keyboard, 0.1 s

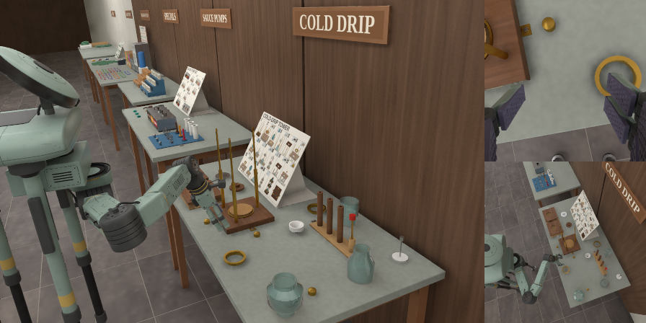R -125 722 1255, 38 90 20, 18 14 -97, 85. Base. Camera 854, -3 38 93, 100 7 0

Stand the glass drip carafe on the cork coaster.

B 0 -19 0.8
